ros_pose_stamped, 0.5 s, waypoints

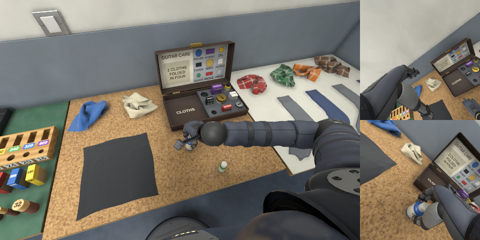R 429 -168 49, 0 0 -100, 100 8 0, 30, tips 16 23 124, 24 68 125, 6 67 126, -10 40 60, -21 39 55. L 500 -96 558, 0 0 -100, -100 0 0, 96, tips 15 12 123, 21 -106 124, 4 -106 125, -13 -107 122, -28 -104 102. Base. Head -18 52. Camera 122 -23 625, 59 -19 -79, -31 -95 0
right_pose: {position: {x: 0.4294, y: -0.1682, z: 0.0487}, orientation: {x: -0.680, y: -0.734, z: 0.001, w: 0.002}}
right_gripper: {position: 0.0296}
right_thumb: {thumb_x: 0.0155, thumb_y: 0.0229, thumb_z: 0.1242}
right_index: {index_x: 0.0238, index_y: 0.0675, index_z: 0.1253}
right_middle: {middle_x: 0.0058, middle_y: 0.0674, middle_z: 0.1255}
right_ring: {ring_x: -0.0097, ring_y: 0.0398, ring_z: 0.0604}
right_little: {little_x: -0.0211, little_y: 0.0395, little_z: 0.0548}
left_pose: {position: {x: 0.4998, y: -0.0959, z: 0.5577}, orientation: {x: 0.707, y: -0.707, z: 0.000, w: 0.000}}
left_gripper: {position: 0.0960}
left_thumb: {thumb_x: 0.0150, thumb_y: 0.0120, thumb_z: 0.1231}
left_index: {index_x: 0.0211, index_y: -0.1056, index_z: 0.1242}
left_middle: {middle_x: 0.0040, middle_y: -0.1062, middle_z: 0.1253}
left_ring: {ring_x: -0.0126, ring_y: -0.1069, ring_z: 0.1215}
left_little: {little_x: -0.0282, little_y: -0.1044, little_z: 0.1022}
base: {forward: 0.0000, left: 0.0000, turn_left: 0.000}
head: {pan: -0.313, tilt: 0.908}

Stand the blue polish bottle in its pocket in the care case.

right_pose: {position: {x: 0.4294, y: -0.1682, z: 0.0887}, orientation: {x: -0.680, y: -0.734, z: 0.001, w: 0.002}}
right_gripper: {position: 0.0151}
right_thumb: {thumb_x: 0.0166, thumb_y: 0.0416, thumb_z: 0.1197}
right_index: {index_x: 0.0227, index_y: 0.0595, index_z: 0.1233}
right_middle: {middle_x: 0.0062, middle_y: 0.0575, middle_z: 0.1224}
right_ring: {ring_x: -0.0097, ring_y: 0.0411, ring_z: 0.0568}
right_little: {little_x: -0.0213, little_y: 0.0409, little_z: 0.0520}
left_pose: {position: {x: 0.4995, y: -0.0955, z: 0.5575}, orientation: {x: 0.707, y: -0.707, z: 0.000, w: 0.000}}
head: {pan: -0.311, tilt: 0.908}
